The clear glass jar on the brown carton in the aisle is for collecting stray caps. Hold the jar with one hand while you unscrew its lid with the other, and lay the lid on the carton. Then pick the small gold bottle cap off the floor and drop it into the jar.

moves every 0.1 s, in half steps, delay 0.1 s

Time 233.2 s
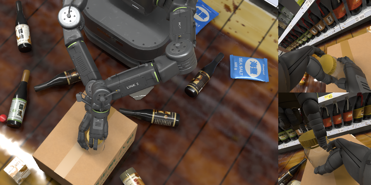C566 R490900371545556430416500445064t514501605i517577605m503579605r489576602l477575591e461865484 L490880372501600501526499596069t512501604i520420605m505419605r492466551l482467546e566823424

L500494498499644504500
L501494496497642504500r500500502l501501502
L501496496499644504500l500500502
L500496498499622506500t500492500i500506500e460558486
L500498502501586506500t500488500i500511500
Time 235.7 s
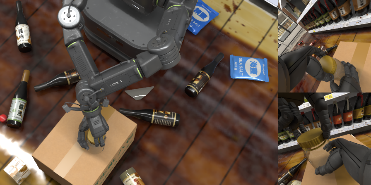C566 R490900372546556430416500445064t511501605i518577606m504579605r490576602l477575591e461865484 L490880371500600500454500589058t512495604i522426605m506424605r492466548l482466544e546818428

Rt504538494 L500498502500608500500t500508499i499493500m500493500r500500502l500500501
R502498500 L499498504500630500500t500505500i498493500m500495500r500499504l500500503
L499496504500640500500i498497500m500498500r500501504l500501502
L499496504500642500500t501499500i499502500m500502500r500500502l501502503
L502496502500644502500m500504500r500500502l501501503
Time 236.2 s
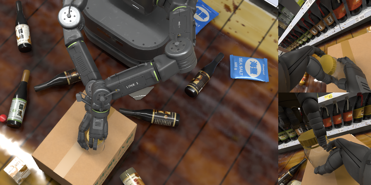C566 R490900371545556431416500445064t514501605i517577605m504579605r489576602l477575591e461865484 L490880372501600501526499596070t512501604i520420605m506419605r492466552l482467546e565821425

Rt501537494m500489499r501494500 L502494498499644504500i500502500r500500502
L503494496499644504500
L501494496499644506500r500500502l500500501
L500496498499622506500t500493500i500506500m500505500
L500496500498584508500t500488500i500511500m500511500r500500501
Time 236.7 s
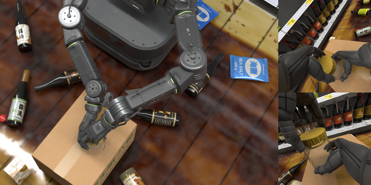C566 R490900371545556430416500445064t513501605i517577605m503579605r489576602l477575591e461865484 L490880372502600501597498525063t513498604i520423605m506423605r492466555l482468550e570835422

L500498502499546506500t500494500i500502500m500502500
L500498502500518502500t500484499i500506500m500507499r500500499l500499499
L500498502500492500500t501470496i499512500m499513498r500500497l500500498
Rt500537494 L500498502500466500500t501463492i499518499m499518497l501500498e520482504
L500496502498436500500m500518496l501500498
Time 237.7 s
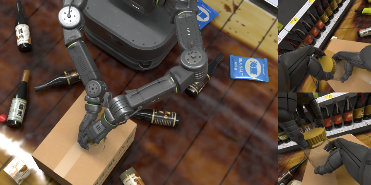C566 R490900371546556431416500445064t513501605i517577605m503579605r489576602l477575591e461865484 L490880372501600501573499568052t512492605i520428605m505426605r492466550l482467545e571825424

L500498500498368502500i498519498r500500498l500499499
L500498500498366500500
L500498500498366500500e392482512
L500498502498366498500e376484521
L499496504498388498500t504464490r499499499l500499499e385486525
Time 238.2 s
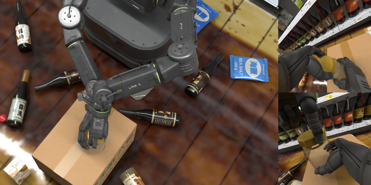C566 R490900371545556430416500445064t512501605i518577605m503579605r490576602l477575591e461865484 L490879371499600500493499600052t512492605i521428605m505426605r492466548l482466544e555820426

L499494504498426498500e418488523
L499492504
L502488502500488500500
Lt501464490r500499499
L500492502
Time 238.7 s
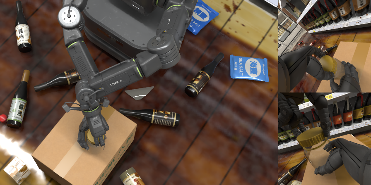C566 R490900371545556430416500445064t512501605i518577605m503579605r490576602l477575591e461865484 L490878372500600500454500589052t515492605i520428605m505426605r491465547l482465543e545818428

hold
L500496502
hold
hold
Rt501519500i500490501m500494500r500497500 L500494502t500464490m500520496r500499500
R500502500t501500500i500500501m500499500r500499500 L500490502
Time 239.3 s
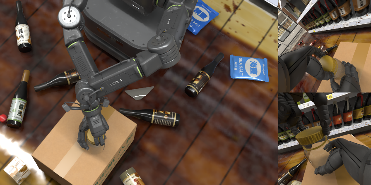C566 R490900371545556430416500445065t512501605i518577605m503579605r490576602l477575591e461865484 L490878372500600500454500589052t515492605i520428605m505426605r491464547l482465543e545818429

Rt500499500i500501500m500501500r500501500l500501500 L500486502
R500502502t500499500i500502500m500502500r500502500l500502500 L500482502
Rt499500500i500502499m500503500r500503500l500503499 L502478502
R497498507t499498500i500502500m500503500r500503500 L503472505e501486506
R491496517t500493499i500508499m500508500r500508500l500507497 L515464515500502500500e517472507
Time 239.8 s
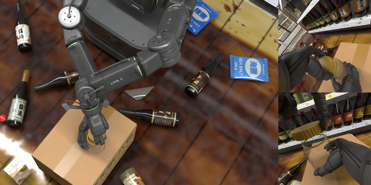C566 R490900372545556430416500445071t512498604i518580605m504582605r490579602l477577591e461866484 L490875372500600500454500589052t513492605i520429605m505426605r491464547l482465543e545816429

R483494527t500492499i500509499m500508500r500509500l500511495 L529458530500506500500e541458510
R468488549t501494499 L549466550500518500500e578452509
R454482573r500505500 L565484565500530500500e606458508
R442474591502500502500 L568512570500542500500e617474506
R436466600504500503500 L564534567500546500500
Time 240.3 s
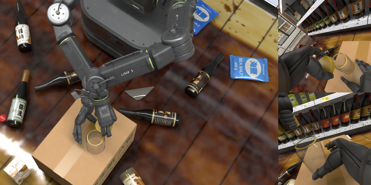C566 R483898381545556430416500446081t513490603i518589604m504590605r490590602l477587586e445866489 L499870381500600499466500594052t513492605i520429605m505426605r491464547l482465543e560808431

R436456602507500503500 L554556557502548498500
R436450600509498506500 L544570549502548498500
R439440596511498506500 L533582539502548498500e572550483
R440434592513498507500 L525588531502548500500e568572476
R445428587513500507500 L518598522502548500500e562592473
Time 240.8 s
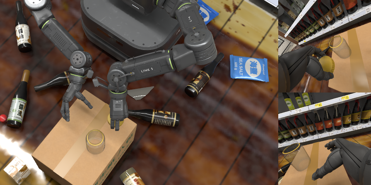C566 R471889401543561433416500446081t513490603i518589604m504590605r490590602l477587586e425859501 L508884390500600500498500600052t513492605i520429605m505426605r491464547l482465543e577814429

R448428582513500507500 L513602515500546502500e554600476
R459438565509500506500 L508602510500534502500e539598479
R471452547 L505592505500522502500e526592483
R485470526504498503500 L504574503e510570488
R491484513 L502556500500504500500e504554491
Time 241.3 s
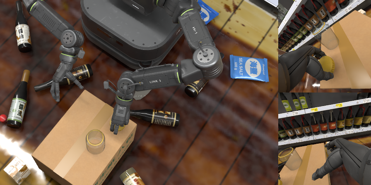C566 R463878413541566437416500446081t513490603i518589604m504590605r490590602l477587586e415851510 L509903392500600500521500598052t513492605i520429605m505426605r491464547l482465543e585832425

L502536500
L500520502t501472494i498514498m501516497
Lt500490500i499505500m500505500
L500502500498502500500t500501500i500499500m500499500
Lt500501500i500498500
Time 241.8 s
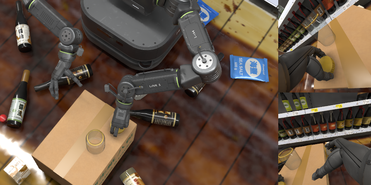C566 R463877413541567438416500445081t513490603i518589604m504590605r490590602l477587586e415850511 L509908392500600500521500598055t512494605i520428605m505426605r491464547l482465543e585836424

Lt500501500i500498500m500498500
Lt500501500i500498500m500498500
Lt500505499i500495500m500494500r500501501l500500501
Lt500508500i500493500m500490500r500500503l501502502
Lt500505500i500496500m500490500r500501504l500501504
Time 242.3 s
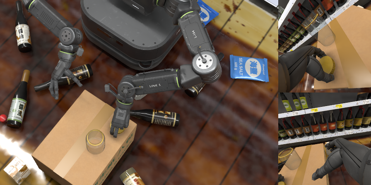C566 R462877413541567438416500445081t513490603i518589604m504590605r490590602l477587586e415850511 L509908392500600500522500598067t512499604i521422605m505419605r492464548l482466544e585836424

L500494502i499499500m500493499l500501503
L500488502t500499500m500499500r500502504
L505468507500502500500m500504500r500501504l500500501
L514444513498506500500t500499500m500506500r500501503l500500501
L526436525496516499500t500494500i500505500m500505500r500500502l501500503
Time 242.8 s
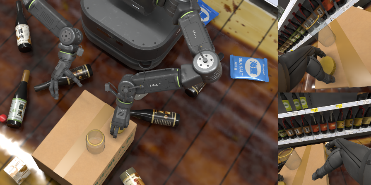C566 R463877413541567438416500445081t513490603i518589604m504590605r490590602l477587586e415850511 L510904392500600500523500597070t512501604i520421605m505417605r492466554l482467547e587835425

L536452537493528497500t500489500i500511500m500508500
L544476545491540494500t500495500m500512500
L546498547489546494500t500495500i500504500m500511500
L544512547487548493500t500497500i500501500m500505500
L542520545487550493500i500502500e574538539
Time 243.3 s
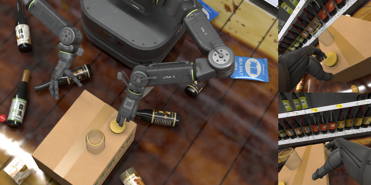C566 R463877413541567438416500445081t513490603i518589604m504590605r490590602l477587586e415850511 L518899400502600493546505589049t512492604i520431605m505430605r492466555l482467550e601836431

L539526542487550493500t501487499i500508499m500505499r500500499l500500499e573548543
L537528540487550493500t501497500i500502500m500502500r500501500l500501500
L536532537487548493500t500502500i500498500r500500501
L534532535487548493500r500500501l500500501
L530536534487550493500
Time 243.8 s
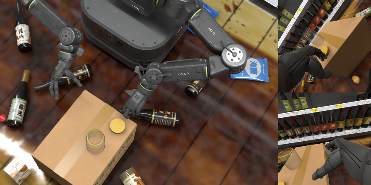C566 R463877413541567438416500445081t513490603i518589604m504590605r490590602l477587586e415851511 L525905407503598483573510567044t513488604i520432605m505432605r492466556l482468550e614845440

L528538532487550493500
L527540530487550493500
L525542527487548493500
L522546525487548493500
L520548522487550495500e517506519
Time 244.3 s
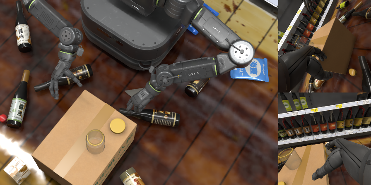C566 R463877413541567438416500445081t513490603i518589604m504590605r490590602l477587586e415851511 L531913413500596474592511538046t512490604i520432605m505432605r492466556l482467550e622849447

L517550518487550495500e508502512
L513552515487550493500e502500502
L508556510487550493500e491502492
L505558507487550493500e485504483
Re502502500 L500558500487548493500e480506476
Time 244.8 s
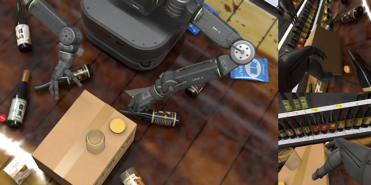C566 R463878413541567438416500445081t513490603i518589604m504590605r490590602l477587586e415850511 L533924415493594466600509504046t512490604i520432605m505432605r492466556l482467550e622850448

L496558497487548493500
L493560493487550493500
L492562488487550493500
L489564482487548493500
L490566476487542495500e455532467
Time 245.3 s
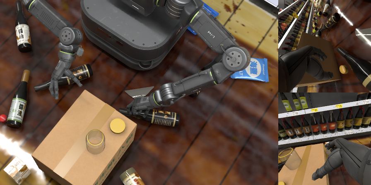C566 R463877413541567438416500445081t513490603i518589604m504590605r490590602l477587586e415850511 L531937414485592463595503470046t512490604i520432605m505432605r492466556l482467550e614849439

L490560480489532496500e476558487
L490548486494520499500e488554498
L496530491e490534498
hold
hold
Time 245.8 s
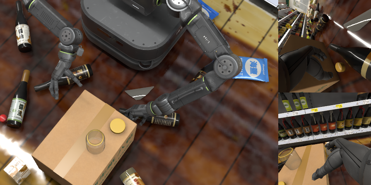C566 R463877413541567438416500445081t513490603i518589604m504590605r490590602l477587586e415850511 L530946411481590461590500456046t512490604i520432605m505432605r492466556l482467550e610857437

hold
hold
hold
L500510500
L498526500
L496550497
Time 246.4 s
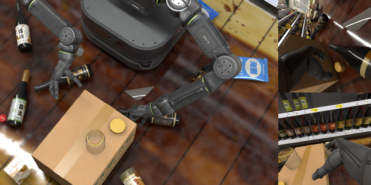C566 R463877413541567438416500445081t513490603i518589604m504590605r490590602l477587586e415850511 L530947411481590461590500456046t512490604i520432605m505432605r492466556l482467550e610858437

L495568493
L494572489
L494564487t500496500i500503500m500503500
L496546489t500491500i500508500m500508500
L495528493t500487500i500512500m500512500
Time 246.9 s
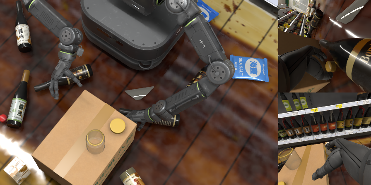C566 R463877413541567438416500445081t513490603i518589604m504590605r490590602l477587586e415850511 L529960409481590461590500456039t512486604i520435605m505435605r492466556l482467550e605868437

Lt500494500i500506500m500506500
L498504498t501495499m500502499r500500499l500500499
Lt502487497i499503499m500504498r500500497l500500498
Lt502481495i499507498m500507497l501500498
Li499508498m500508497l501500498
